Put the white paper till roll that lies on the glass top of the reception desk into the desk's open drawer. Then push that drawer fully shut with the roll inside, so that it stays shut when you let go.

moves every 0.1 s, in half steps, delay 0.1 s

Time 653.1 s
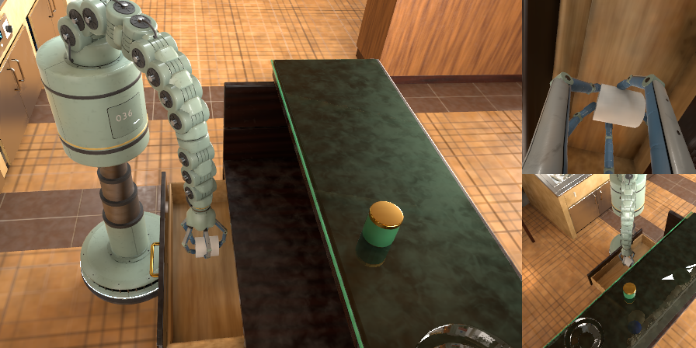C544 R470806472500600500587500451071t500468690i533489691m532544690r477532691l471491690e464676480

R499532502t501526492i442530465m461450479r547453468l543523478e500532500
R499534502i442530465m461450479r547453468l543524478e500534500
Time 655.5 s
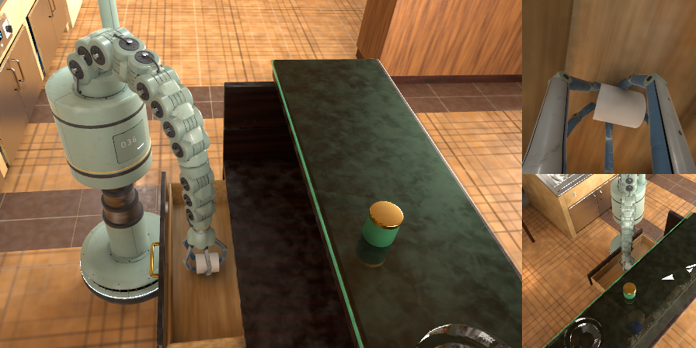C544 R470828472500600500587500451079t500463690i537488691m534547690r474535691l467489690e464698479

Rt500478501i516495500m510513501r492511500l476492500
Rt500479500i518494500m511516500r490513500l478493500
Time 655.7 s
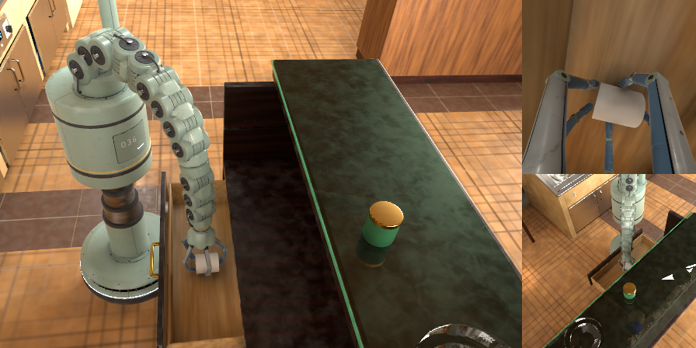C544 R470828472500600500587500451092t500455691i543486691m537551691r471539691l459487691e464698479

Rt500484500i516495500m510513500r490514500l483494500
Rm504506500r494508500
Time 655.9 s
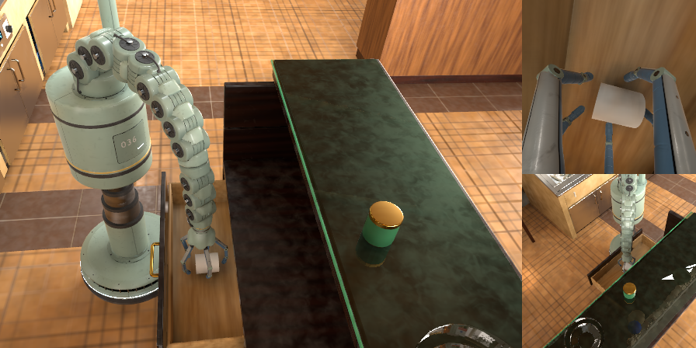C544 R470829472500600500587500451118t500440691i555482691m545562691r465548691l443482691e464698480

Rt500496501i506498500m500500501r498503500
Rm498497500
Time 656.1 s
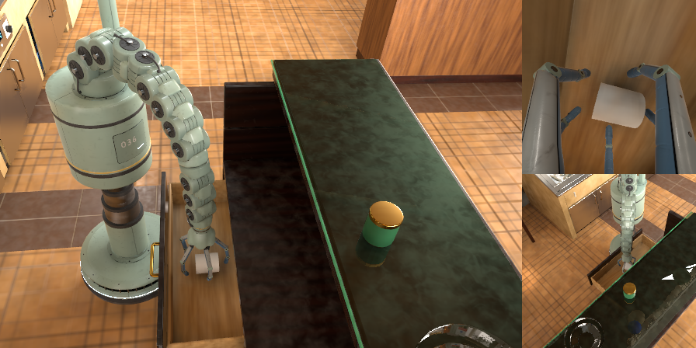C544 R470829472500600500587500451130t500434691i562480691m548566691r461554691l437480691e464698480

Rm497496500
Rm497496500
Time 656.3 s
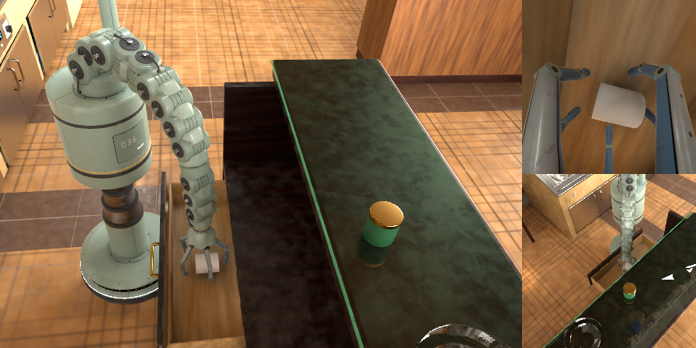C544 R470829472500600500587500451128t500434692i563480691m546563691r461554691l437480691e464698480

Rm498497500
Rm498497500
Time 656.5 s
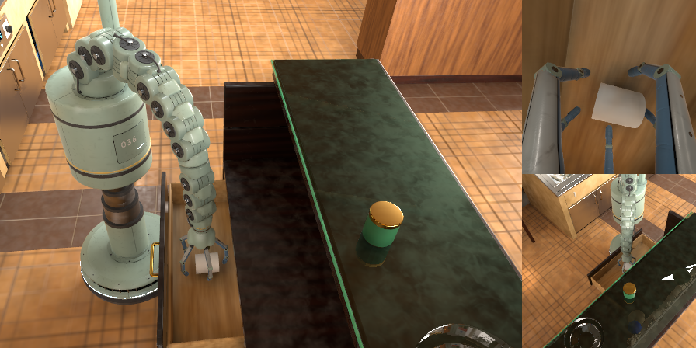C544 R470829472500600500587500451126t500434692i563480691m544561691r461554691l437480691e464698480

Rm497496500
Rm497496500
R500482500m497496500
